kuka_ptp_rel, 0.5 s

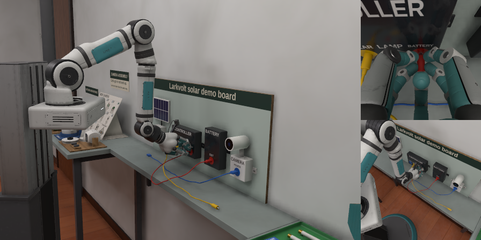R joints -34 56 128 3 -61 144, 518 295 106, 73 43 -53, -7 -72 -69, 20, tips 0 -20 146, 19 -6 147, 8 11 147, 13 -17 93, -12 -3 146. Torso joints 871. Base. Camera 492 -1299 567, 0 98 -19, 100 0 1

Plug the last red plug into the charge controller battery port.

PTP_REL {A1 0.00, A2 -0.02, A3 0.05, A4 0.00, A5 -0.04, A6 0.00}
GRIP(26.1)
SET_middle({middle_x 15.0, middle_y 18.2, middle_z 8.3})
SET_little({little_x -24.0, little_y -9.9, little_z 8.3})
